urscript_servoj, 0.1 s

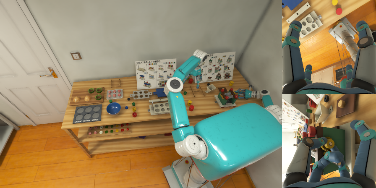R joints 0 41 28 66 97 -74 122, 415 -566 93, 71 54 -46, -59 11 -80, 15, tips 0 -14 123, 61 0 123, 0 14 124, 17 0 79. L joints 109 16 -71 59 -75 99 -23, 465 -43 418, 1 0 -100, -1 -100 0, 126, tips 0 73 123, 73 0 123, 0 -73 123, -73 0 123. Torso joints 597. Base. Camera -164 558 1211, 62 -20 -76, -35 -94 -4
servoj([-0.0051, 0.7070, 0.4882, 1.1523, 1.7013, -1.2980, 2.1337]) # right
rq_move(225) # right
set_thumb([0.000, -0.014, 0.123]) # right
set_index([0.061, 0.000, 0.123]) # right
set_middle([0.000, 0.014, 0.124]) # right
set_ring([0.017, 0.000, 0.079]) # right
servoj([1.9072, 0.2829, -1.2450, 1.0323, -1.3073, 1.7320, -0.4040]) # left
rq_move(0) # left
set_thumb([0.000, 0.073, 0.123]) # left
set_index([0.073, 0.000, 0.123]) # left
set_middle([0.000, -0.073, 0.123]) # left
set_ring([-0.073, 0.000, 0.123]) # left
set_torso([0.597])
set_base([0.000, 0.000, 0.0000])

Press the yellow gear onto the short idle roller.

servoj([0.0074, 0.6933, 0.4686, 1.1584, 1.6968, -1.2947, 2.1403]) # right
rq_move(255) # right
set_thumb([0.000, -0.003, 0.118]) # right
set_index([0.061, 0.000, 0.124]) # right
set_middle([0.000, -0.004, 0.116]) # right
servoj([1.9032, 0.2888, -1.2449, 1.0331, -1.3076, 1.7313, -0.4099]) # left
set_base([0.000, 0.000, 0.0005])
